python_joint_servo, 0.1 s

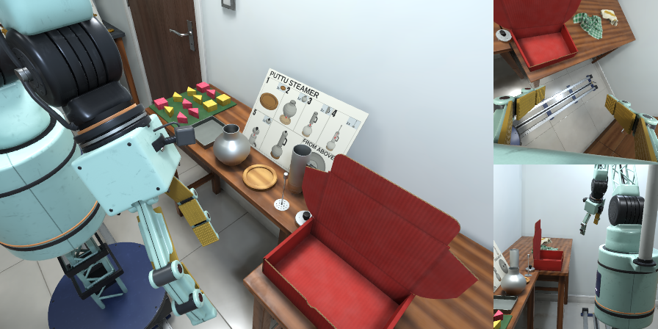R joints 77 26 144 3 -22 134, 169 -612 317, 10 -51 -85, -57 -73 37, 152. Torso joints 268. Camera 66 -814 744, 50 54 -68, 74 -67 1
arm.servo_j([1.339, 0.454, 2.514, 0.044, -0.375, 2.337])
arm.gripper.move(0.152)
torso.move(0.268)

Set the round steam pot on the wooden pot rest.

arm.servo_j([1.265, 0.412, 2.521, 0.194, -0.319, 2.214])
arm.gripper.move(0.112)
